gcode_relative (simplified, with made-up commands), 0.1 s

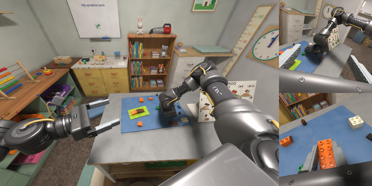R 553 -450 833, 68 -46 -56, -56 -83 0, 30. L 379 -21 1133, 14 -98 -13, -99 -15 7, 110. Base. Camera 129 -33 1408, 71 -30 -64, -39 -92 0

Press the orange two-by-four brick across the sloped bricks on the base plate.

T1 G91 G1 X0.5 Y6.3 Z1.8 A0.4 B-0.1 C3.0 S19.5
